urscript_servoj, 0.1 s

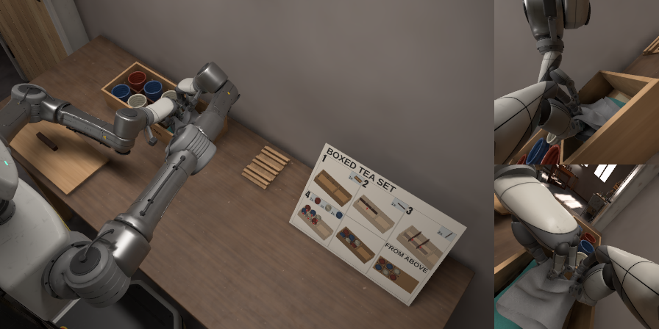R joints 91 6 -125 27 0 55 96, 729 148 91, 0 2 -100, -1 100 2, 1, tips 18 45 132, 24 63 135, 7 62 134, -11 58 132. L joints 48 48 -72 116 -1 -76 80, 667 152 84, 39 11 -91, -92 11 -38, 0, tips 17 -43 134, 26 -57 135, 7 -60 136, -11 -51 131. Torso joints 698. Base. Camera 32 -694 1300, 43 36 -83, 62 -78 -2
servoj([1.5825, 0.1118, -2.1843, 0.4668, -0.0013, 0.9596, 1.6788]) # right
rq_move(252) # right
set_thumb([0.018, 0.045, 0.132]) # right
set_index([0.024, 0.063, 0.135]) # right
set_middle([0.007, 0.062, 0.134]) # right
set_ring([-0.011, 0.058, 0.132]) # right
servoj([0.8430, 0.8422, -1.2517, 2.0303, -0.0161, -1.3254, 1.4036]) # left
rq_move(255) # left
set_thumb([0.017, -0.043, 0.134]) # left
set_index([0.026, -0.057, 0.135]) # left
set_middle([0.007, -0.060, 0.136]) # left
set_ring([-0.011, -0.051, 0.131]) # left
set_torso([0.698])
set_base([0.000, 0.000, 0.0000])

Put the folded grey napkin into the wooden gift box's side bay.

servoj([1.5793, 0.0999, -2.1884, 0.4478, 0.0028, 0.9654, 1.6814]) # right
rq_move(255) # right
set_thumb([0.018, 0.052, 0.129]) # right
set_index([0.024, 0.057, 0.133]) # right
set_middle([0.007, 0.060, 0.133]) # right
servoj([0.8416, 0.8490, -1.2484, 2.0319, -0.0064, -1.3189, 1.4009]) # left
set_thumb([0.018, -0.056, 0.130]) # left
set_index([0.024, -0.049, 0.132]) # left
set_middle([0.006, -0.054, 0.133]) # left
set_base([0.000, 0.000, 0.0001])
